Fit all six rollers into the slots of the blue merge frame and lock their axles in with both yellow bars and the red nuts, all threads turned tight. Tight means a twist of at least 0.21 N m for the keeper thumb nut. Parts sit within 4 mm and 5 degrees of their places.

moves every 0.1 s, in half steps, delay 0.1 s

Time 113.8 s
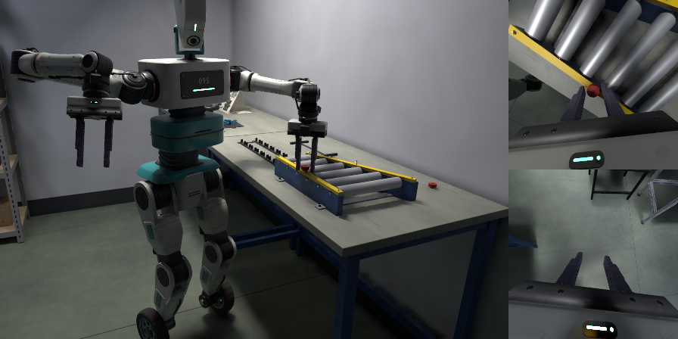C519 R398579483502591458402493480052e330522546 L546610574500600500594500466040e550550649

hold
hold
hold
hold
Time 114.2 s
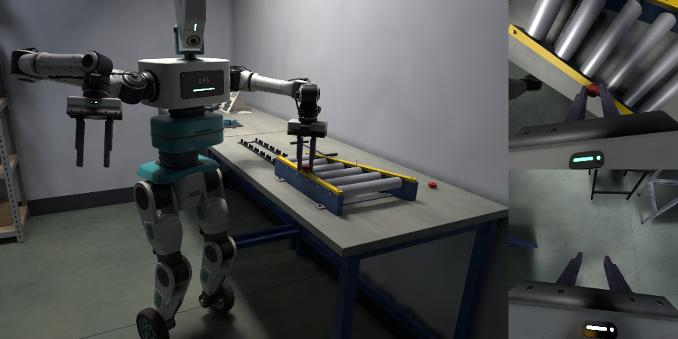C519 R398579483502591458402493480052e330522546 L546610574500600500594500466028e550550649

hold
L500500500500508500500
L500500500500546500500
L500500500500588500500
L500500500500606500500
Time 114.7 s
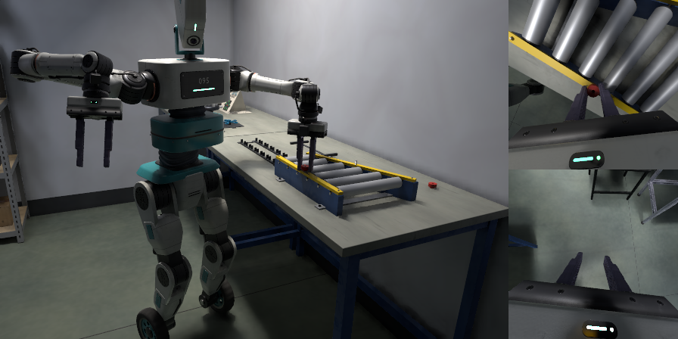C519 R398579482502591458402493480052e330522546 L546610574500600500588500453028e550550649

L502500500500610500500
L502500500500610500500
L502500500500610500500
L502500500500610500500
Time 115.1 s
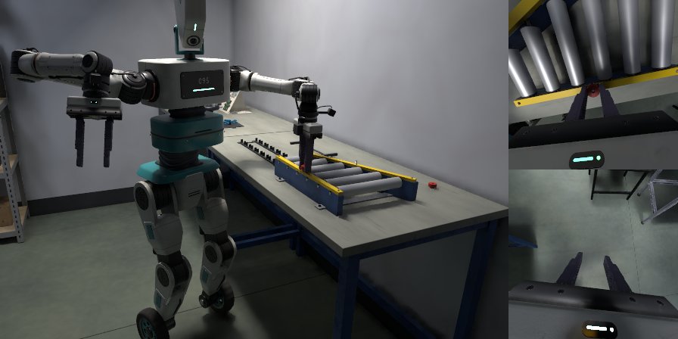C519 R398579483502591458402493480052e330522546 L546610574500600500515500401028e550549649

L502500498500608500500
L502500498500608500500
L502500498500610498500
L502500498500610498500
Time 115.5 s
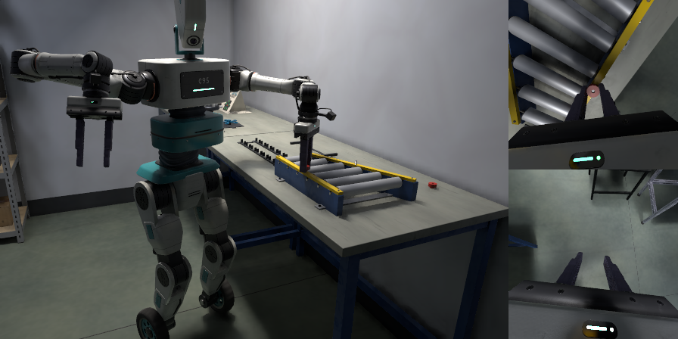C519 R398579483502591458402493480052e330522546 L546611574500600500438500422028e550548649

L500500498500610500500
L500500498500610500500
L500500498500610500500
L500500498500610500500
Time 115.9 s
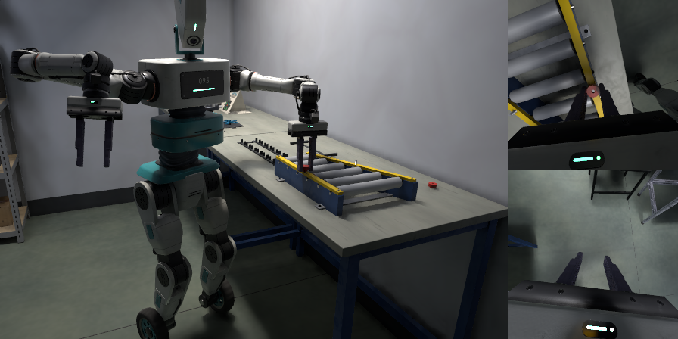C519 R398579483502591458402493480052e330522546 L546611574500600500401500484028e550548649

L500500498500610500500
L500500498500610500500
L500500498500610500500
L500500498500610500500
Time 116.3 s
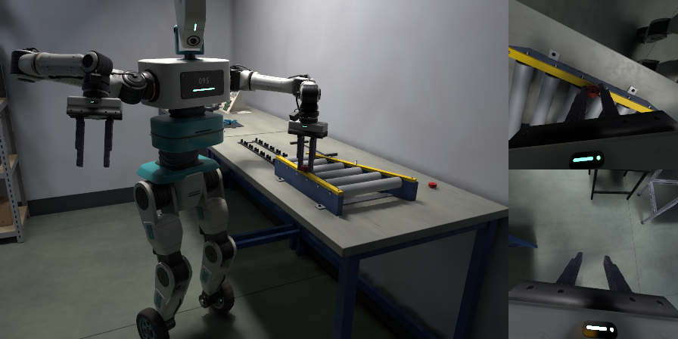C519 R398579483502591458402493480052e330522546 L546611574500600500428500570028e550547649

L498500498500610500500
L498500498500610500500
L498500498500610500500
L498500500500610500500
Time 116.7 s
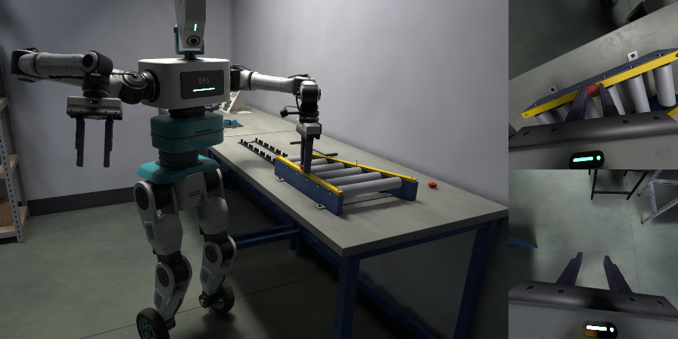C519 R398579483502591458402493480052e330522546 L547611574500600500503500600028e550546649

L498500500500610500500
L498500500500610500500
L500500500500610500500
L500500500500610500500
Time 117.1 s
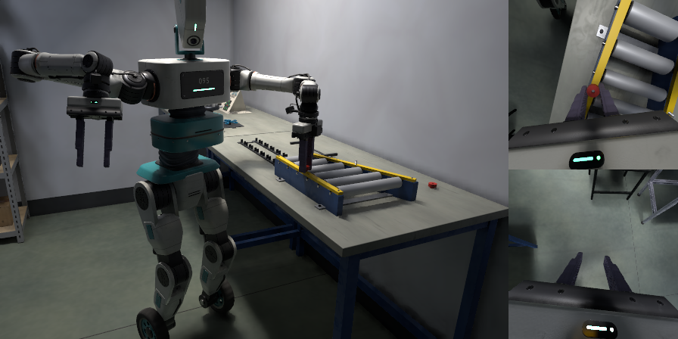C519 R398579482502591458402493480052e330522546 L546611574500600500576500565028e550546649

L500500500500602500500
L500500500500564500500
hold
hold
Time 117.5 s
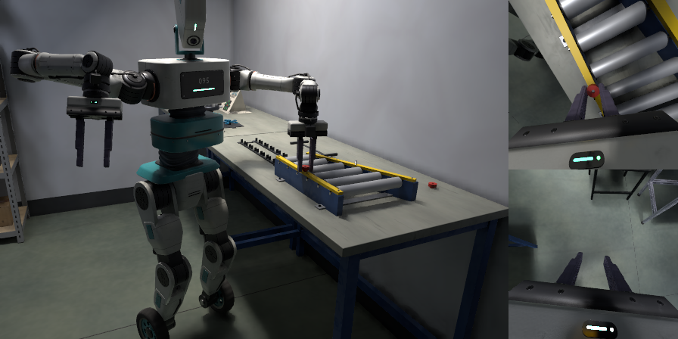C519 R398579482502591458402493480052e330522546 L546611574500600500599500512028e550545649

hold
L500500500500500500512
hold
hold
hold
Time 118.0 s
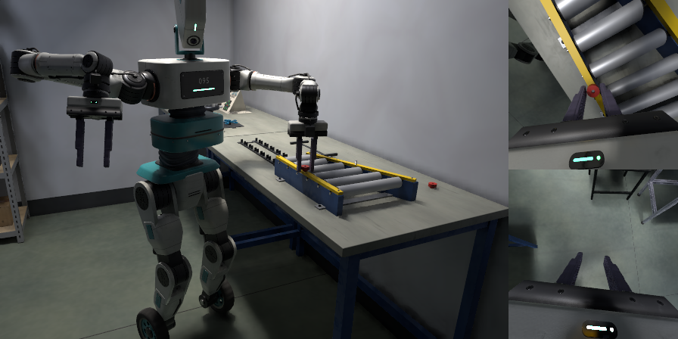C519 R398579482502591458402493480052e330522546 L546611574500600500599500511040e550545649

L500500500500474500500
L500500500500430500500
L500500500500402500500
L500500500500392500500
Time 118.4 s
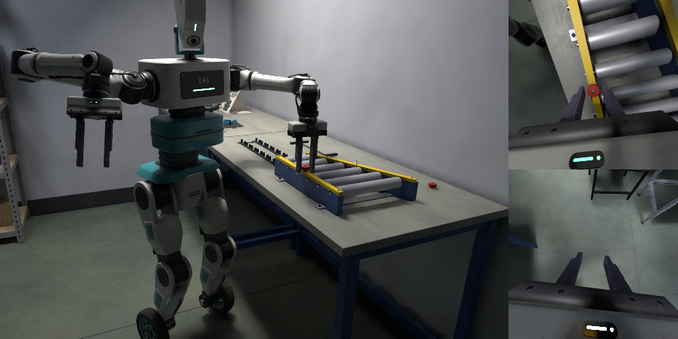C519 R398579482502591458402493480052e330522546 L546611574500600500585500552040e550546649

L500500500500390500500e500496500
L500500500498390500500
L500500500498390500500
L500502500500390502500
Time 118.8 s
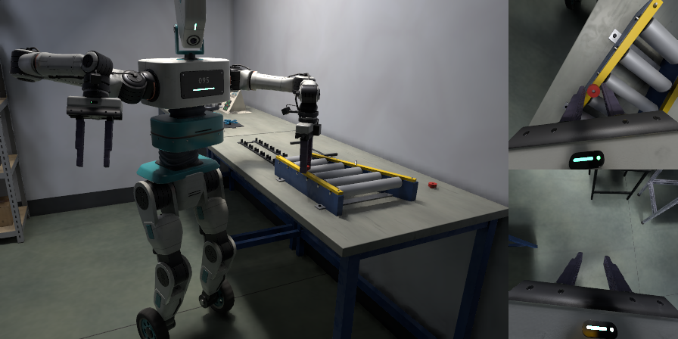C519 R398579483502591458402493480052e330522546 L546611574501600500518500598040e550546649

L500500500500392502500
L500500500500392500500
L500500500500390500500
L500500500500390500500
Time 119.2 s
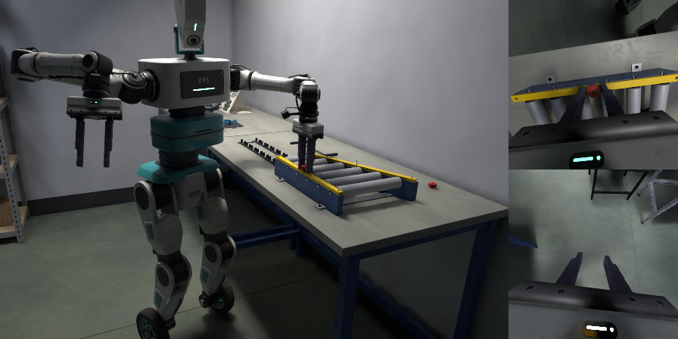C519 R398579483502591458402493480052e330522546 L546611574500600500440500580040e550547649

L500500500500390500500
L500500500500390500500
L500500500500390500500
L500500500500392500500
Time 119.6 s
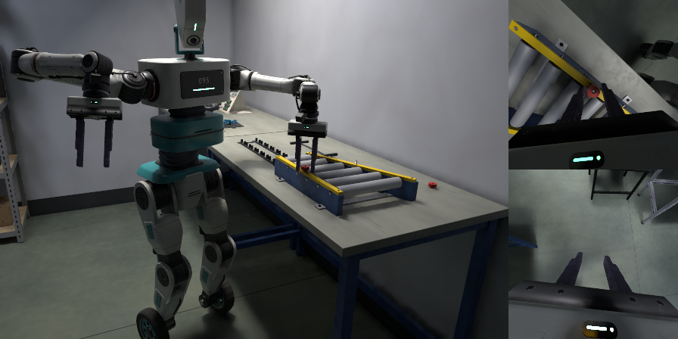C519 R398579482502591458402493480052e330522546 L546611574500600500402500519040e550547649

L500500500500392500500
L500500500500390500500
L500500500500390500500e500498498
L500500500500390500500
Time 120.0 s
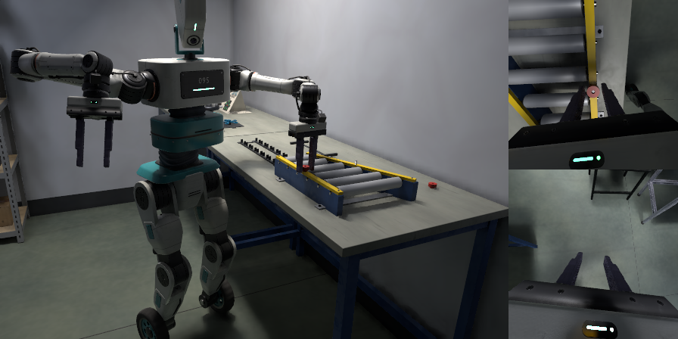C519 R398580483502591458402493480052e330522546 L546611574500600500426500433040e550548649

L500500500500390500500
L500500500500392500500
L500500500500392498500
L500500500500390500500
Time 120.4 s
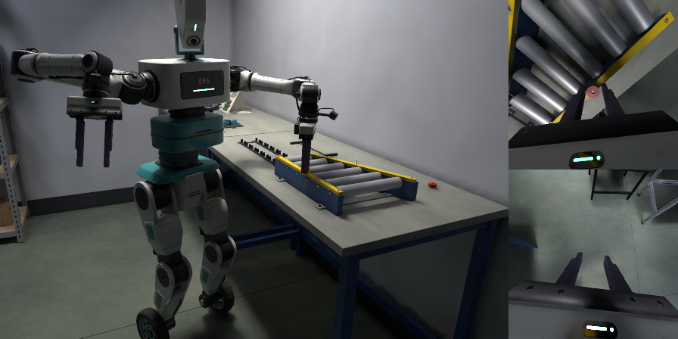C519 R398579482502591458402493480052e330522546 L546611574500600500500500400040e550549649

L500500500500390500500
L500500502500390500500
L500500500500390500500
L500500500500390500500
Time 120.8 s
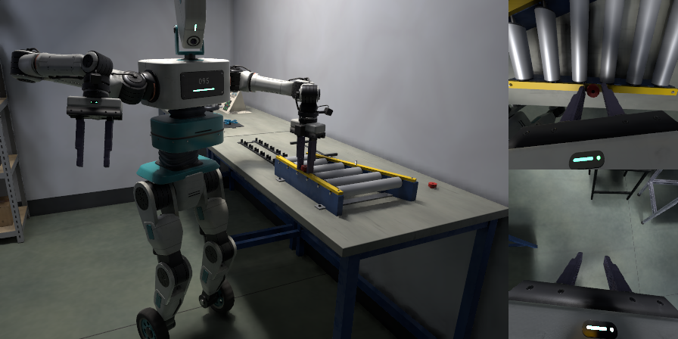C519 R398579482502591458402493480052e330522546 L546611574500600500567500425040e550550649

L500500500500416500500
L500500500500460500500
hold
hold
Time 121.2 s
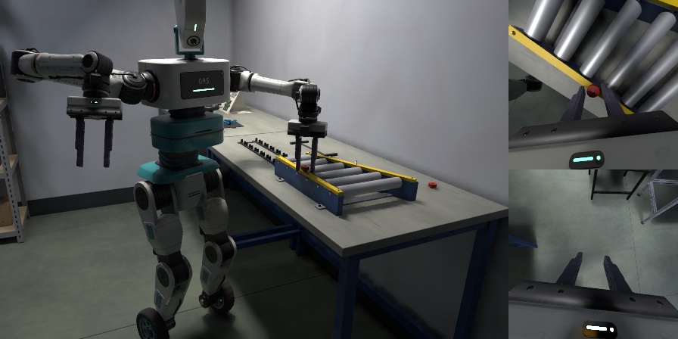C519 R398579483502591458402493480052e330522546 L546611574500600500594499466040e550551649

L500500500500500500478
hold
hold
hold
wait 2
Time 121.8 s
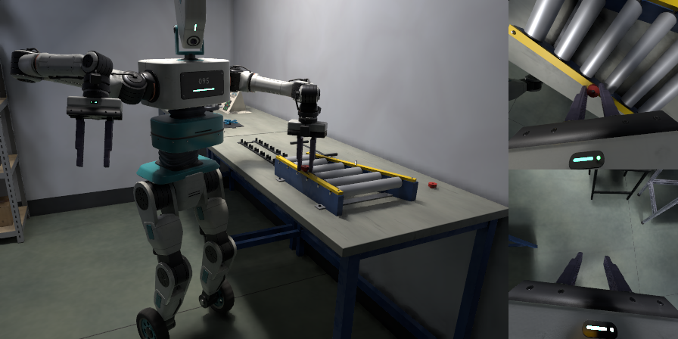C519 R398579482502591458402493480052e330522546 L546611574500600500594500466028e550551649

L500500500500526500500
L500500500500570500500
L500500500500600500500
L500500500500608500500
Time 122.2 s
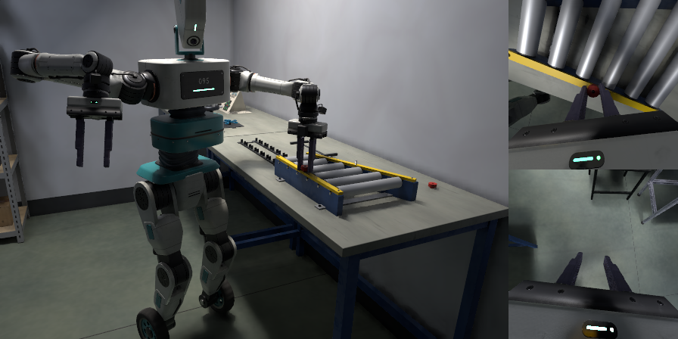C519 R398579483502591458402493480052e330522546 L546611574500600500577500436028e550551649

L500500500500610500500
L500500500500610500500
L500500500500610500500
L500500500500610500500
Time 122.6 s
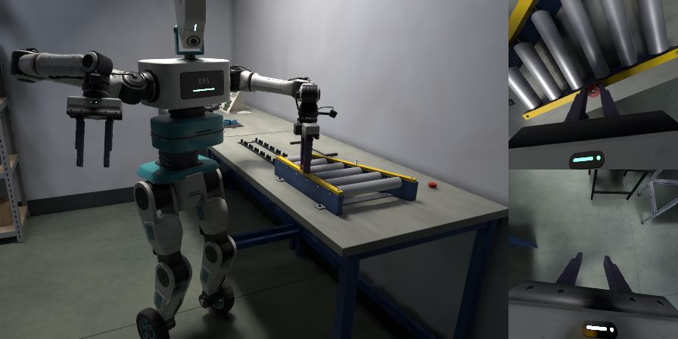C519 R398579483502591458402493480052e330522546 L546611574500600500504500400028e550550649

L500500500500610500500
L500500498500608498500
L500500498500608498500
L500500498500610500500
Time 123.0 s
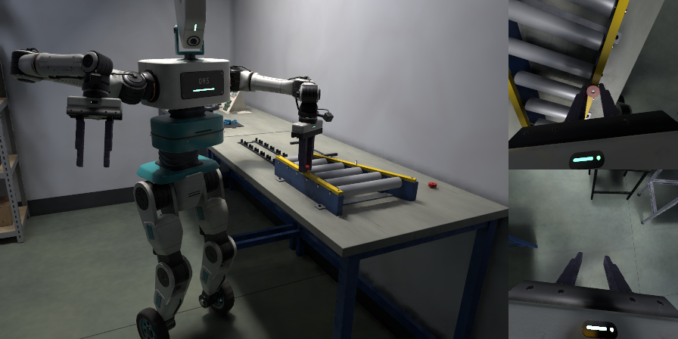C519 R398579483502591458402493480052e330522546 L546611574500600500430500429028e550549649

L500500498500610500500
L500500498500610498500
L500500498500610498500
L500500498500610500500
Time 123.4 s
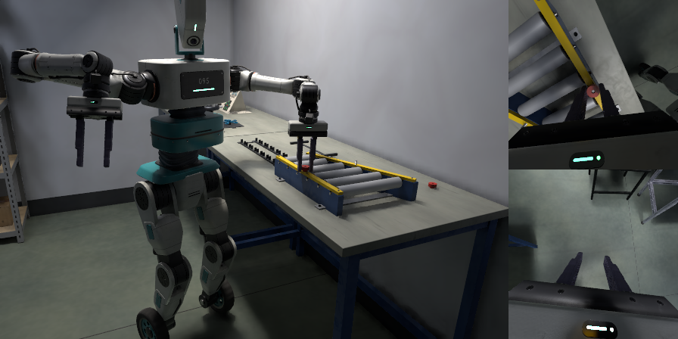C519 R398579483502591458402493480052e330522546 L546611574500600500400500504028e550548649

L500500498500610500500
L500500498500610500500
L500500498500610500500
L500500498500610500500
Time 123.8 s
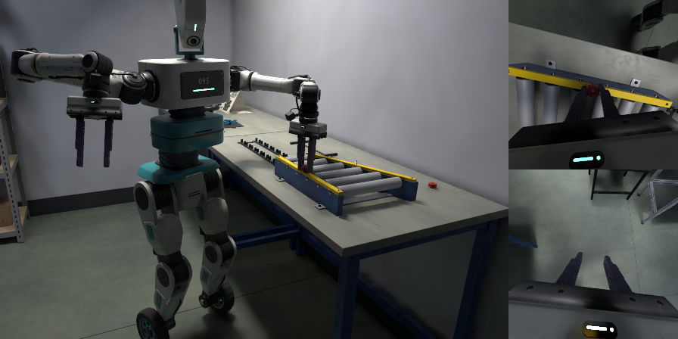C519 R398579483502591458402493480052e330522546 L546611574500600500444500583028e550547649

L500500498500610500500
L500500498500610500500
L500498500500610500500
L500498500500610500500
